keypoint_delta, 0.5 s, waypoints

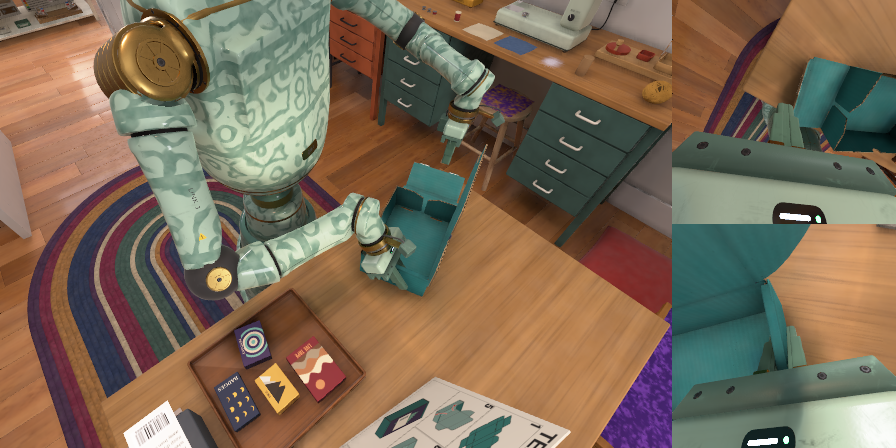R 150 719 392, 50 83 -26, -47 1 -88, 10. L 294 650 722, -6 99 -12, -46 -14 -88, 0. Base. Camera 746, 0 79 61, 100 0 0

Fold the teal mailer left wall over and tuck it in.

R497512500503496491506496499 L518554550472477446474490452 B500500500
